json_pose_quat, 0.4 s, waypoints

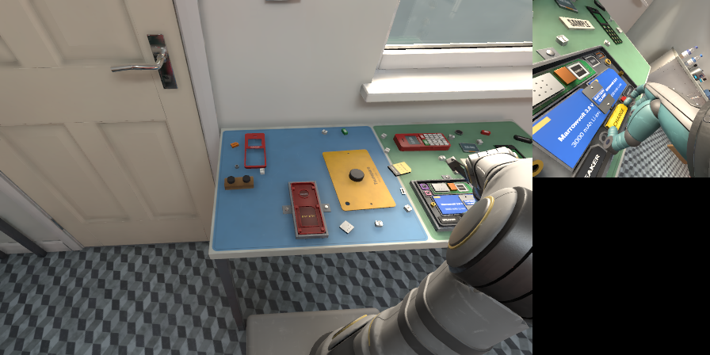R 325 -358 814, 0 0 -100, 2 -100 0, 30, tips 13 10 91, 13 68 91, 6 38 53. Base. Head -3 48. Camera 18 154 1326, 67 -4 -74, -5 -100 0
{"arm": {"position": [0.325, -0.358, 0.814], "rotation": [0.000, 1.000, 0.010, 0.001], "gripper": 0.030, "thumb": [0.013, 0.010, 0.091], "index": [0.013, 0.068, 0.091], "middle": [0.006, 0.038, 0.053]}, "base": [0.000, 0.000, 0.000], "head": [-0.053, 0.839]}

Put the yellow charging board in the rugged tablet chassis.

{"arm": {"position": [0.325, -0.361, 0.811], "gripper": 0.015, "thumb": [0.013, 0.015, 0.090], "index": [0.014, 0.064, 0.090], "middle": [0.006, 0.038, 0.052]}, "head": [-0.056, 0.839]}
